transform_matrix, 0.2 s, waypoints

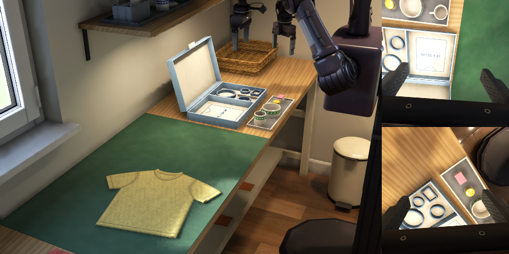R 423 -368 255, -1 0 -100, -85 53 0, 110. L 503 -17 375, 0 0 -100, 0 100 0, 110. Base. Camera -147 1720 954, 40 -79 -46, -90 -44 -2
right matrix: -0.533 -0.846 -0.005 0.423 -0.846 0.533 -0.004 -0.368 0.006 0.002 -1.000 0.255; gripper: 0.110
left matrix: -1.000 0.000 -0.001 0.503 0.000 1.000 0.002 -0.017 0.001 0.002 -1.000 0.375; gripper: 0.110
base: 0.000 0.000 0.000

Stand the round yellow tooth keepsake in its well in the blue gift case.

right matrix: -0.410 -0.912 -0.006 0.443 -0.912 0.410 -0.004 -0.360 0.006 0.004 -1.000 0.245
left matrix: -1.000 0.000 -0.001 0.504 0.000 1.000 0.001 -0.018 0.001 0.001 -1.000 0.375
